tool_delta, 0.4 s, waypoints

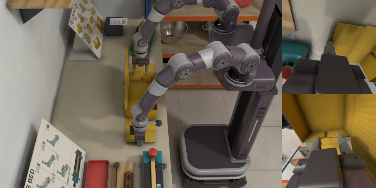R -3 1263 1349, -1 100 0, -100 -1 -1, 56. L -5 1324 917, 0 100 0, 2 0 100, 0. Base. Camera 1344, 0 73 68, 100 0 0

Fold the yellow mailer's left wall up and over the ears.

R500498508502500499501 L501520458488500500500 B500500500
